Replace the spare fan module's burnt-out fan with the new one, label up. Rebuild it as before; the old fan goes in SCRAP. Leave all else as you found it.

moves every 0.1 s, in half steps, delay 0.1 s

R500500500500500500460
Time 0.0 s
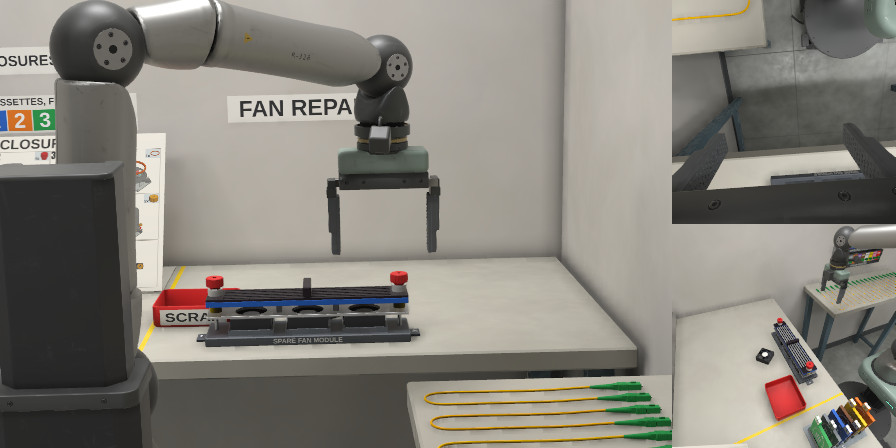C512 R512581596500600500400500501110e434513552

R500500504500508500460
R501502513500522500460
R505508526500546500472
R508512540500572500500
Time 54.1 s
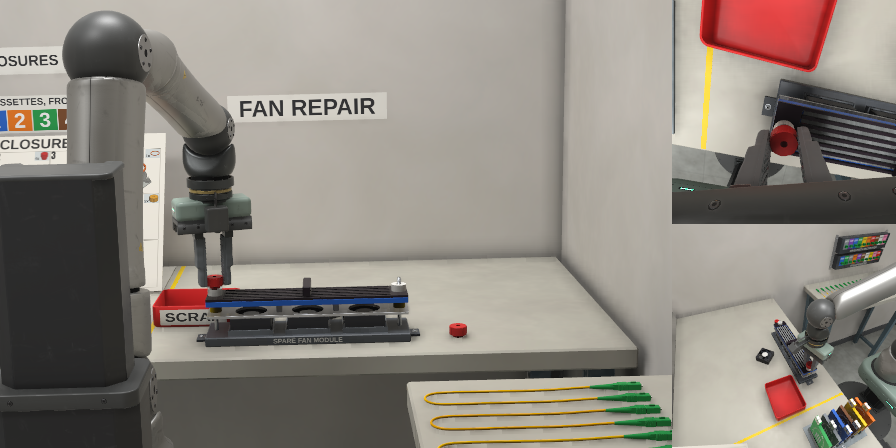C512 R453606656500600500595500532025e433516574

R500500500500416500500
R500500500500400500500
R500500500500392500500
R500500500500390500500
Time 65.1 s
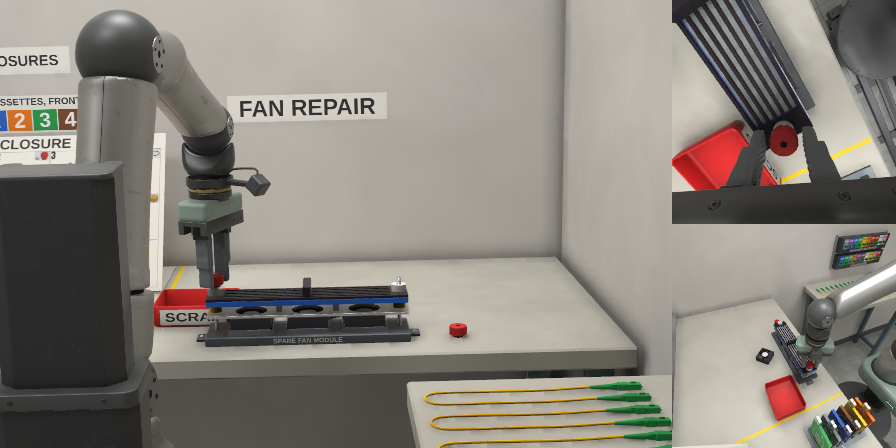C512 R453605656500600500438500421035e436516573

R500500500500610500500
R500500500500610500500
R500500500500610500500
R498500501500608500500
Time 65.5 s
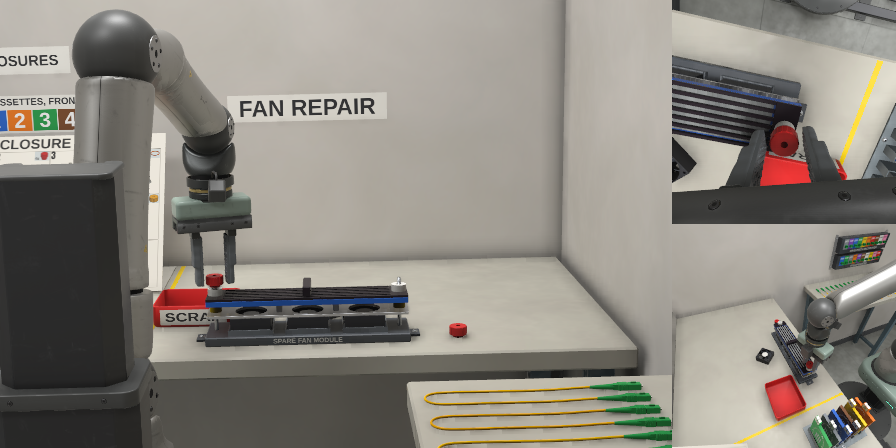C512 R453605656500600500402500482035e436516573

R500500500500608500500
R500500500500608500500
R500500500500610500500
R500500500500610500500
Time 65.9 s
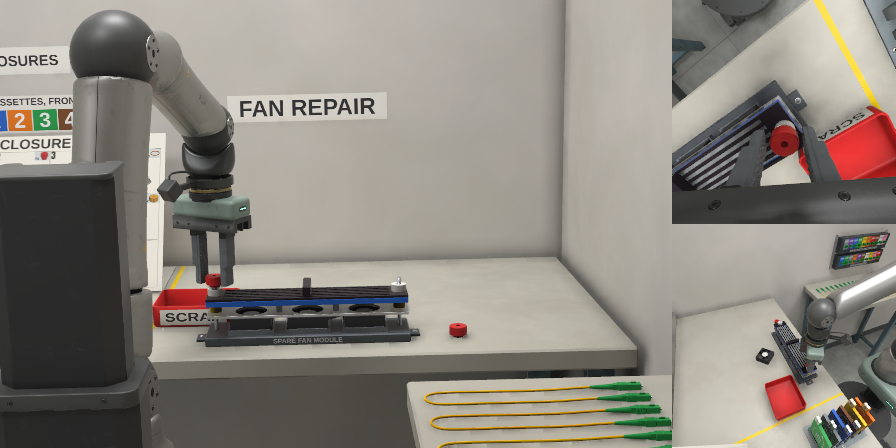C512 R453605656500600500427500568035e435516573

R500500500501608502500
R500500500500608500500
R500500500500610500500
R500500500500610500500
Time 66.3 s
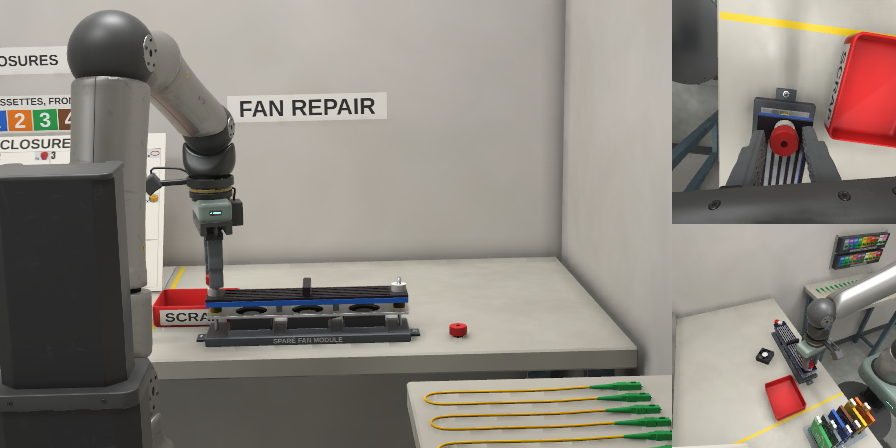C512 R453605656500600500501500600035e434516574

R502498499500608500500
R500500500500608500500
R500500500500608500500
R498500501500594500500
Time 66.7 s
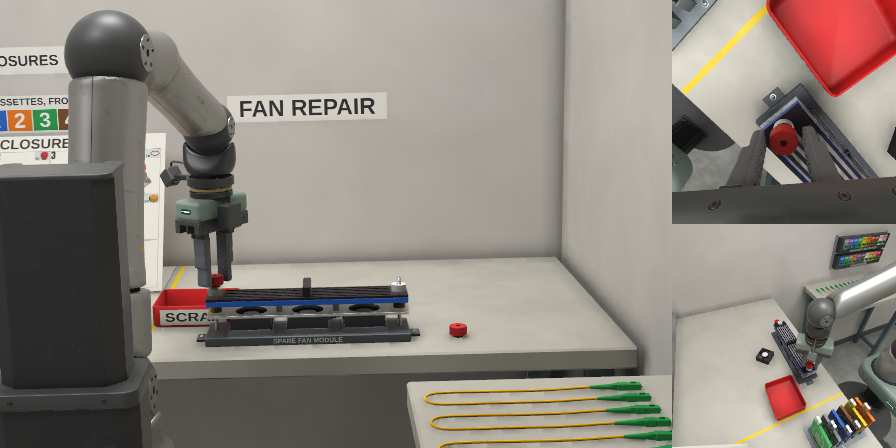C512 R453605656500600500567500574035e433516574

R500500500500574500500
R500500500500542500500
hold
hold
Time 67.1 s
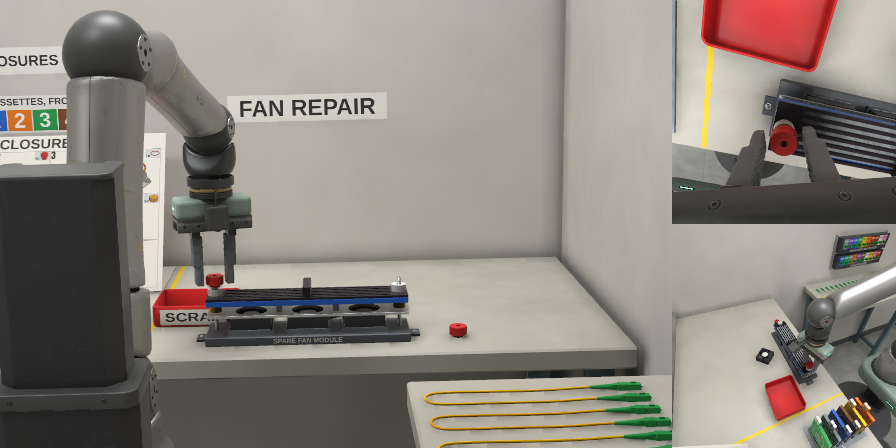C512 R453605656500600500596500527035e433516574

R500500500500500500479
hold
hold
hold
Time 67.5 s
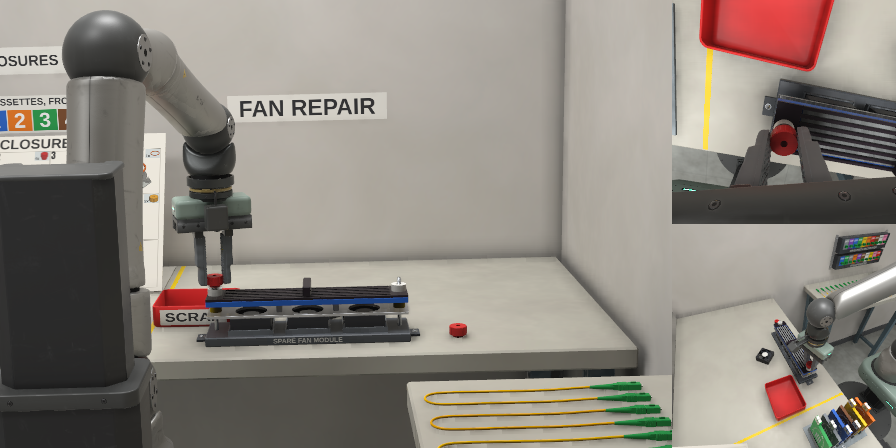C512 R453605656500600500596500527024e433516574

R500500500500494500500
R500500500500468500500
R500500500500440500500
R500500500500416500500
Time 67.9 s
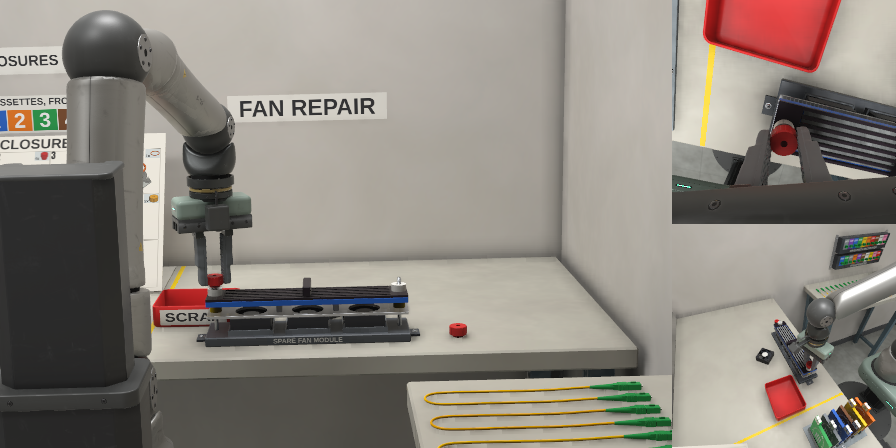C512 R453605656500600500593500537024e433516574

R500500500500398500500
R500498500500392500500
R500498500500392500500
R500498500500392500500
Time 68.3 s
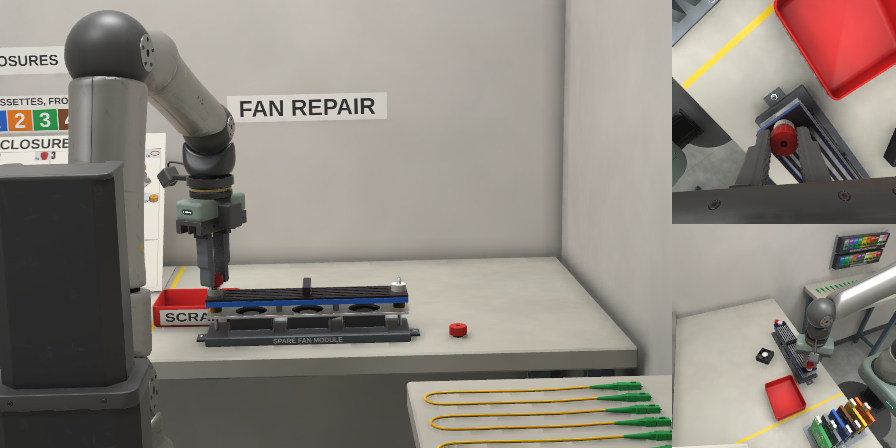C512 R453605656500600500536500593024e434516574

R500498500500390500500
R500498500500390500500
R500498500500392500500
R500498500500390500500
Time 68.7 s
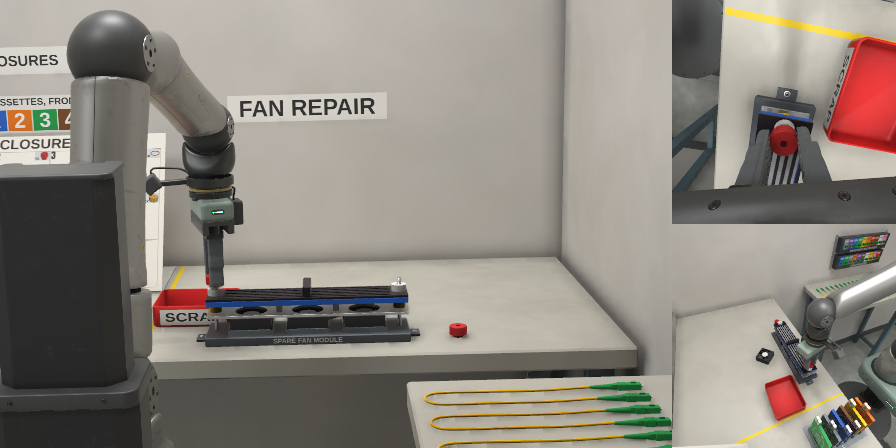C512 R453605656500600500456500590024e434516573

R500498500500390500500
R500496500500392500500
R500496500500392500500
R500496500500390500500
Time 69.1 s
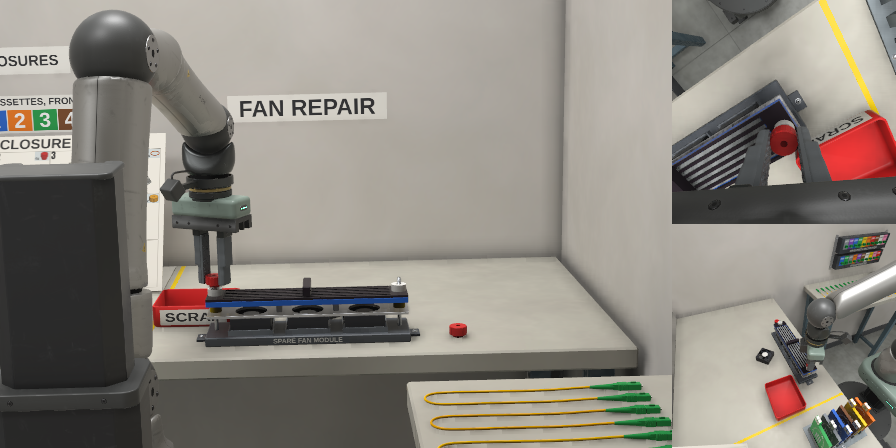C512 R453605657500600500404500528024e435516573

R500496500500390500500
R500496500500392500500
R500496500500392500500
R500496500500390500500
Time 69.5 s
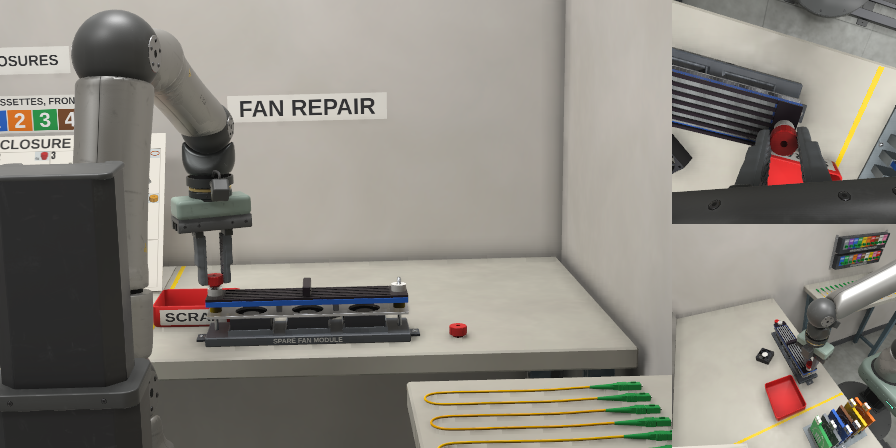C512 R453605657500600500415500448024e436516573

R500496500500390500500
R500494500500390500500e512500497
R500494500500390500500
R500494500500390500500
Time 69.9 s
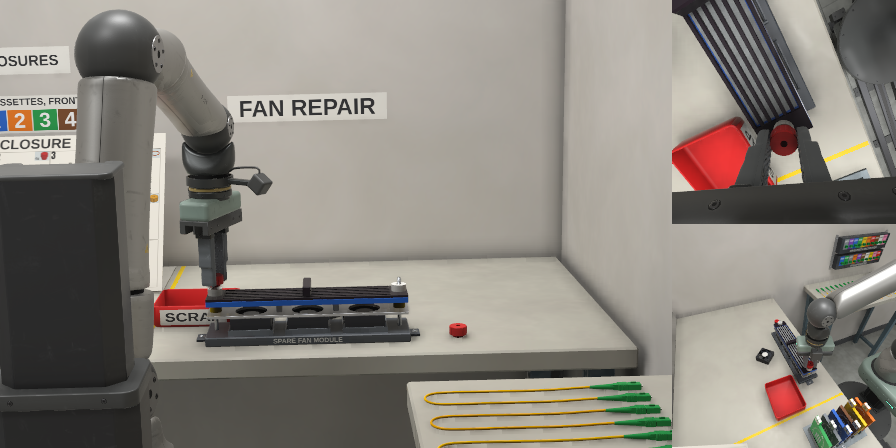C512 R453605656500600500471500404024e437516573

R500494500500394500500
R500494500500408500500
R500496500500426500500
R502502499500458500500
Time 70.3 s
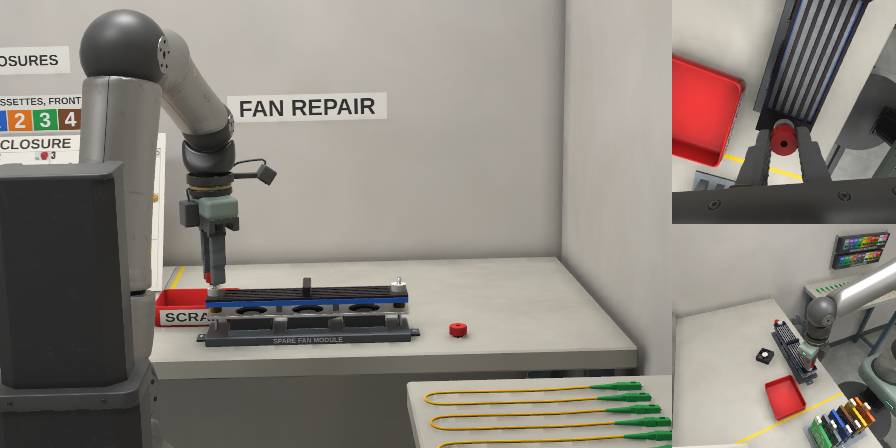C512 R453604657500600500553500415024e438515572

R502502499500486500500
hold
R500500500
R500498500
R500486500
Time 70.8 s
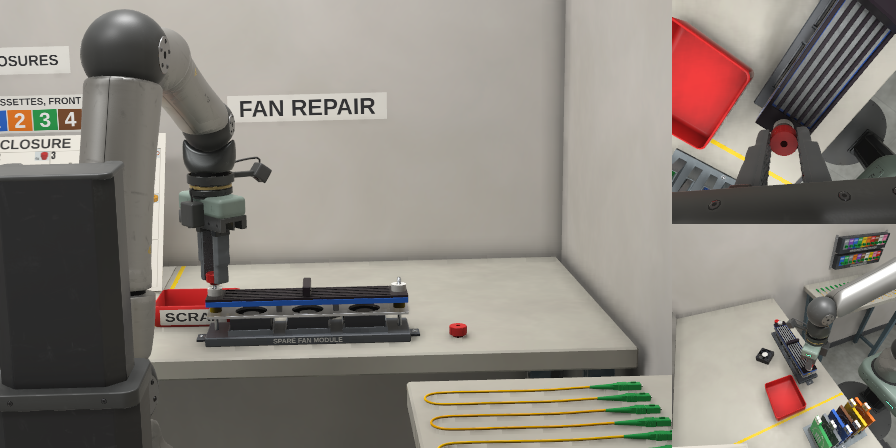C512 R453604657500600500563500422024e438516572

R501474502
R510472511
R520474524
R536484545
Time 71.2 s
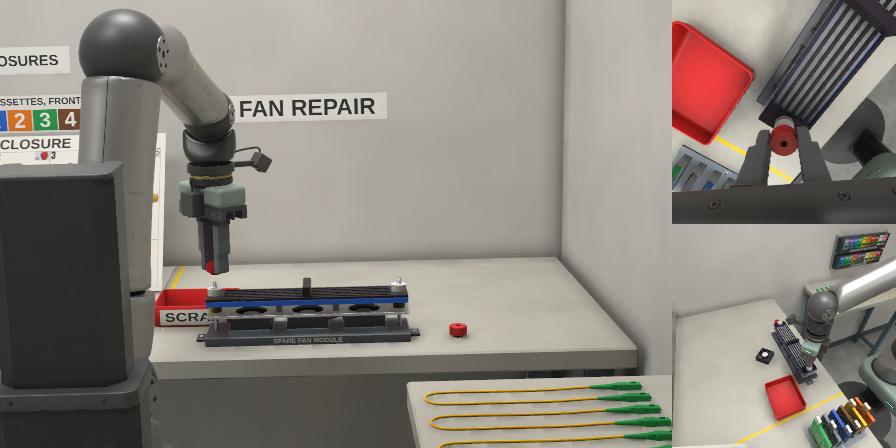C512 R454599658500600500563500422024e439516573

R551496562
R560506572
R559514570
R545542554
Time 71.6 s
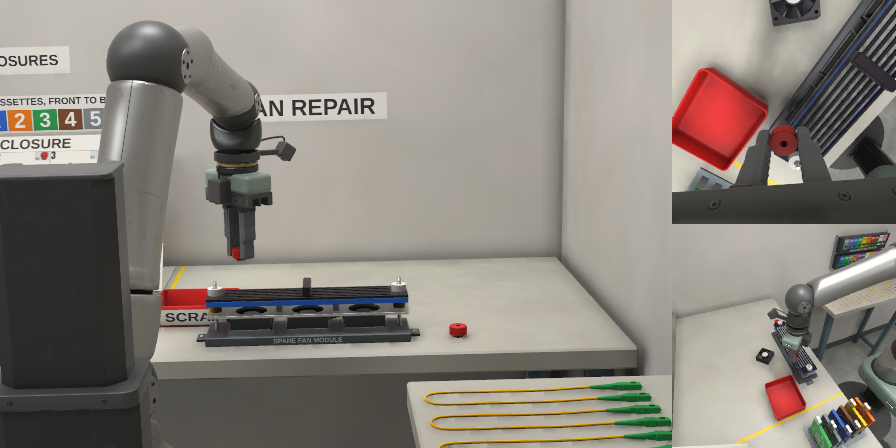C512 R465598672500600500563500422024e447522588

R527570534
R511588515
R503592503
R499574498
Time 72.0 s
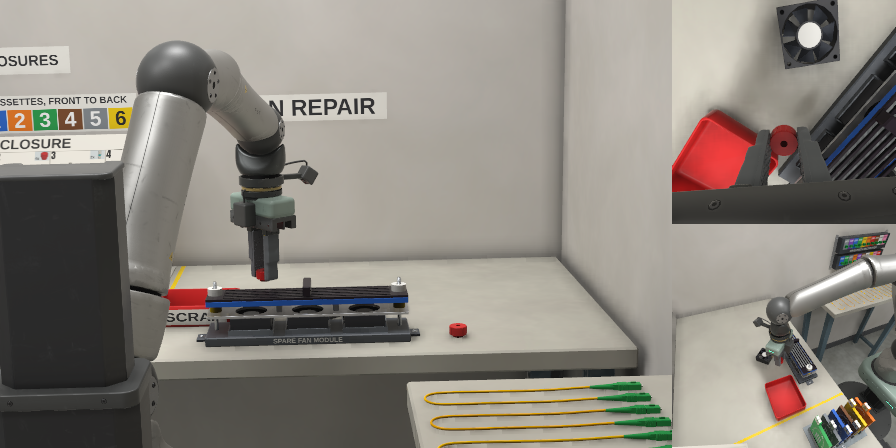C512 R470612678500600500563500422024e450526594

R499550498
R500532500
R500520500
R500510500
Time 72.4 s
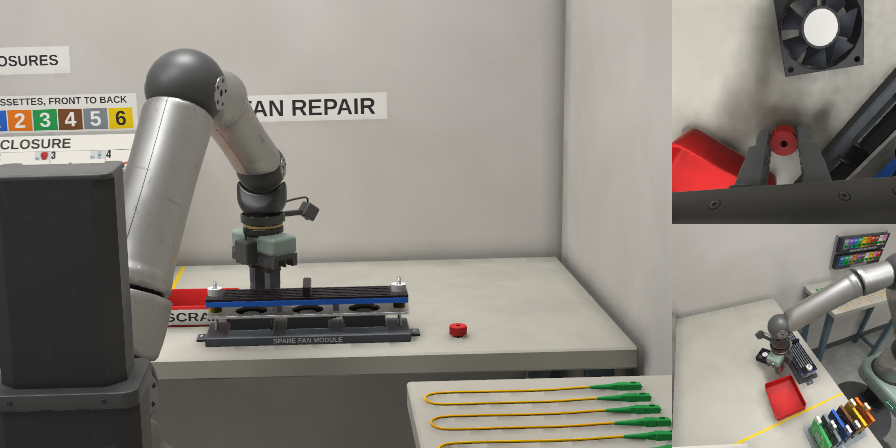C512 R470624678500600500563500422024e452528598

hold
R500500500
hold
R500500500500500500518
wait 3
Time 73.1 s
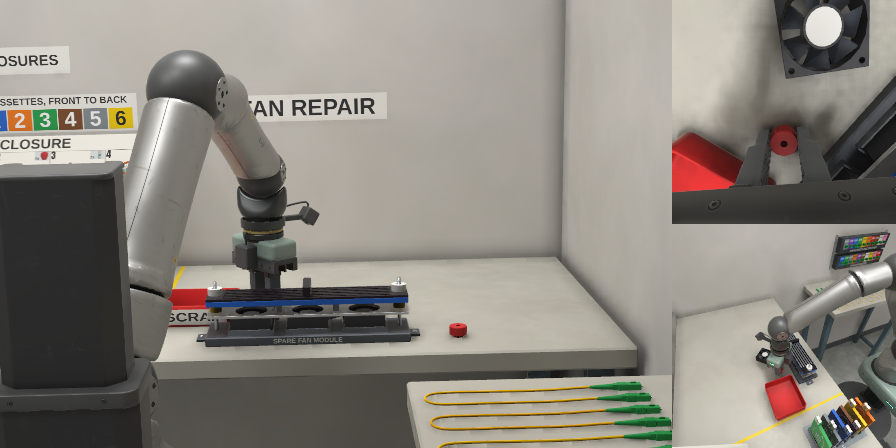C512 R470625678500600500563500422024e452528598

hold
hold
R499498498
R499488498
R500474500
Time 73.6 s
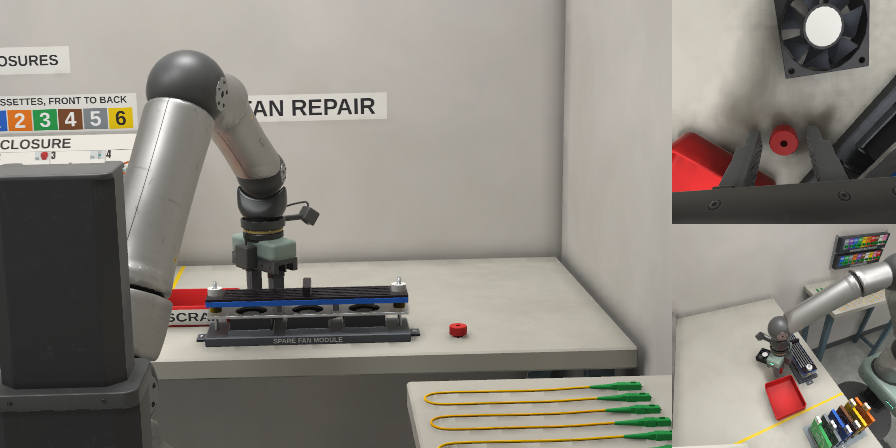C512 R470625678500600500563500422042e452528598

R501450502
R500428500
R501416497500502500500
R506416493500508500532
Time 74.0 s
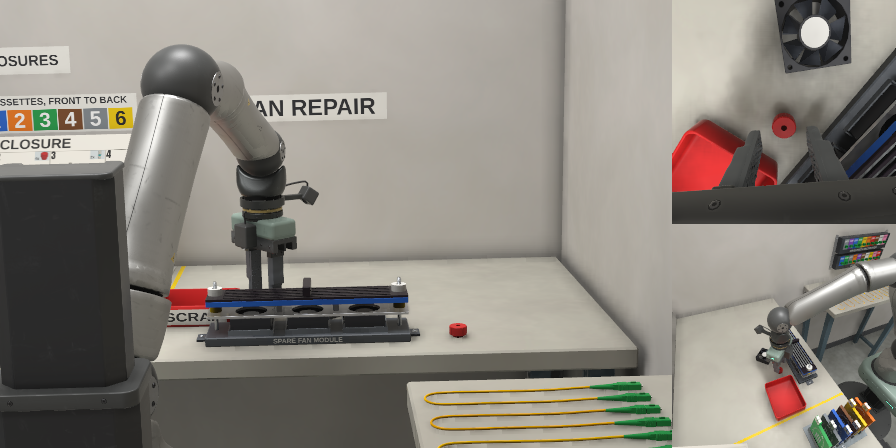C512 R470613678500600500563500422042e450525593

R520434473498524501500
R537456452498544501500
R551478434500558500500
R554494426500564500500
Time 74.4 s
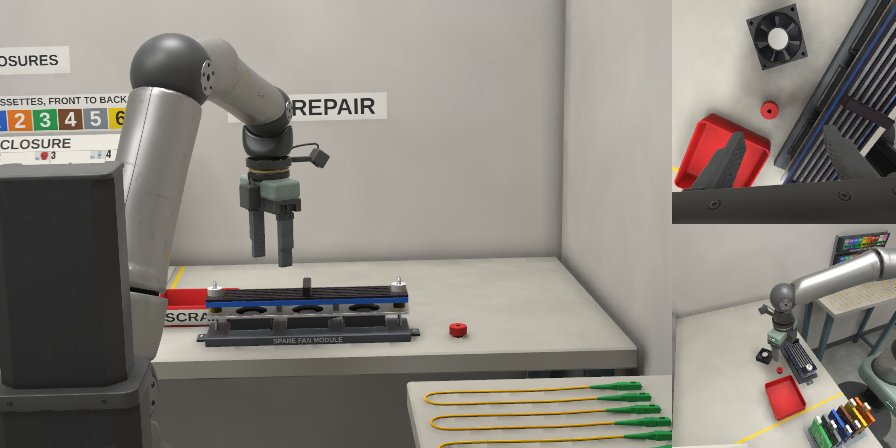C512 R475600672500600500547500412074e449522588

R549500433500558500500
R538502449500546500500
R524508467498530501500
R514514483497516499500
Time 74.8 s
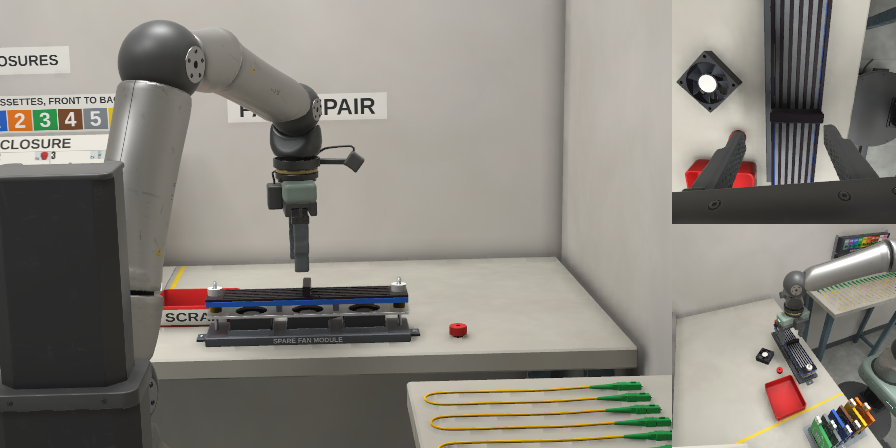C512 R485600658500600501506501400074e447519579

R506510493499506498500
hold
R500500500
hold
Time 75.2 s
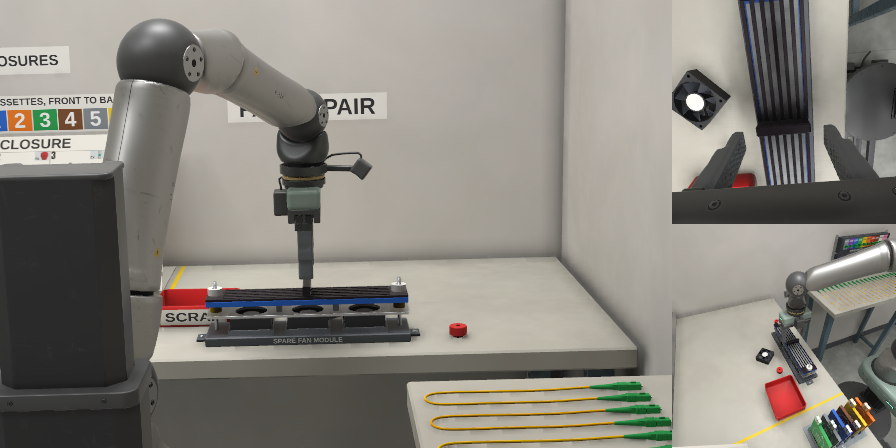C512 R487601656500600500499500400074e447518578

R500502500
R500510500
R500522500
R500532500
R501540502
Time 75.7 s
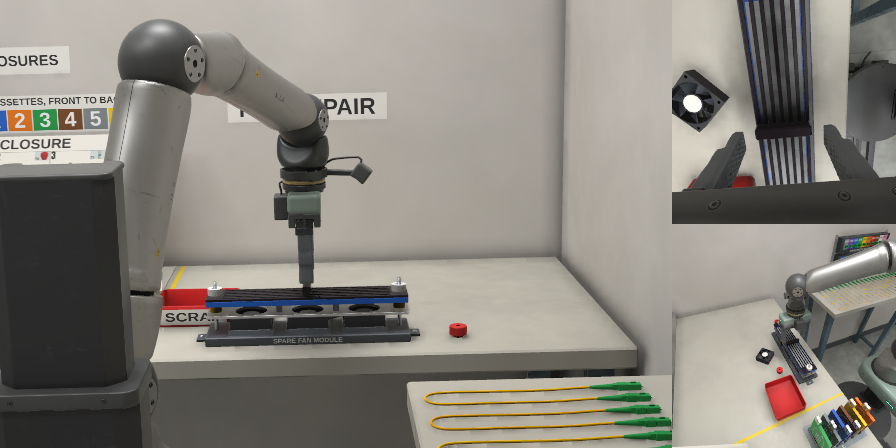C512 R487605656500600500499500400074e448519579

R500544500
R500544500
R500534500
R500526500
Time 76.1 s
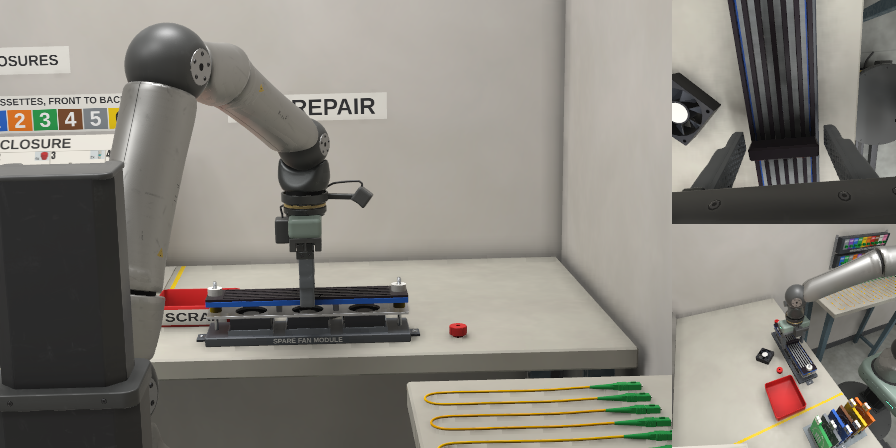C512 R487614656500600500499500400074e449520582

R500514500
hold
hold
R498500501500500500474
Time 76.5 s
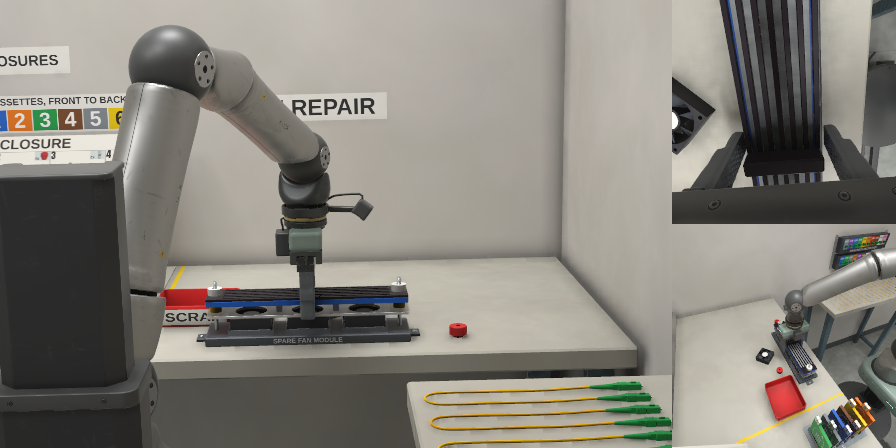C512 R487617656500600500499500400074e450520583

hold
R500500500
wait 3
R500488500
R500474500
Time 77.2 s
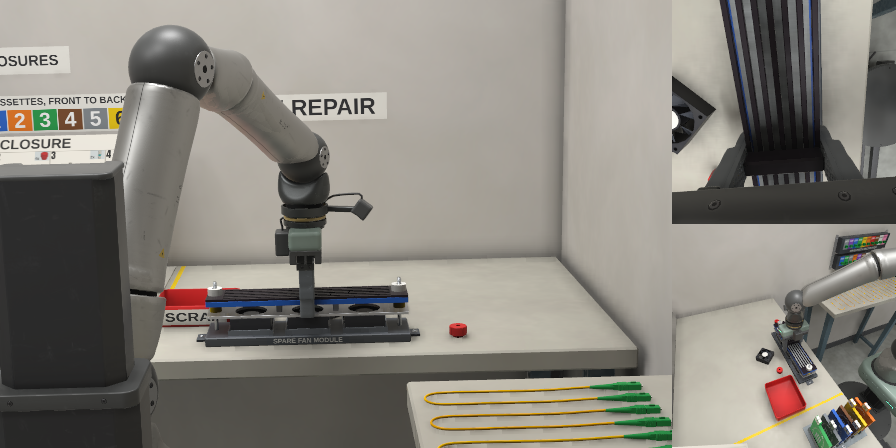C512 R487617656500600500499500400058e450520583

R500458500
R500448500
R500442500
R502446499
